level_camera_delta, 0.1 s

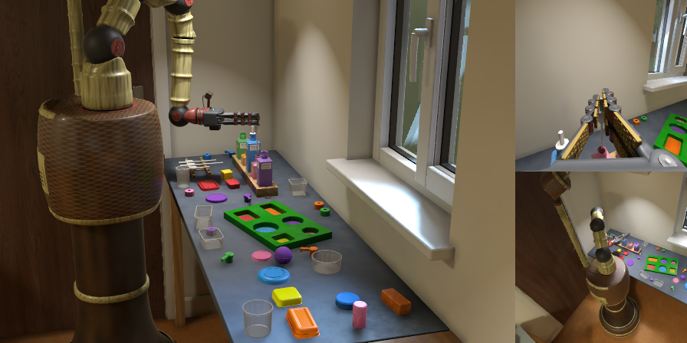R -15 600 2399, 98 -1 -19, -19 -3 -98, 6. Camera 1633, 0 32 95, 100 0 0

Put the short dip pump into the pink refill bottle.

R502529499500500500494
